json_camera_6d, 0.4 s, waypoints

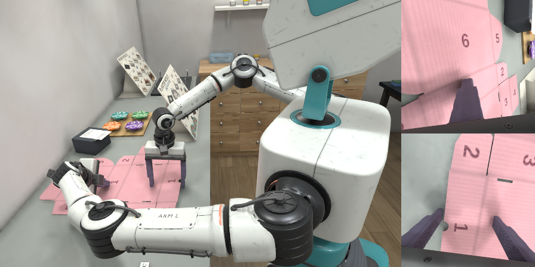R -120 181 954, -1 88 48, -100 -3 4, 102. L -348 184 966, 6 27 96, 1 -96 27, 0. Base. Camera 625, -4 -88 -48
{"right": {"position": [-0.120, 0.181, 0.954], "rotation": [-0.051, 0.480, -0.876, -0.999, -0.032, 0.040], "gripper": 0.102}, "left": {"position": [-0.348, 0.184, 0.966], "rotation": [-0.998, 0.009, 0.059, 0.007, -0.963, 0.268], "gripper": 0.000}, "base": [0.000, 0.000, 0.000]}

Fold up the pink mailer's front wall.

{"right": {"position": [-0.130, 0.180, 0.955], "rotation": [-0.050, 0.481, -0.876, -0.999, -0.033, 0.039], "gripper": 0.102}, "left": {"position": [-0.345, 0.192, 0.970], "rotation": [-0.998, 0.014, 0.067, 0.006, -0.958, 0.285], "gripper": 0.000}, "base": [0.000, 0.000, 0.000]}
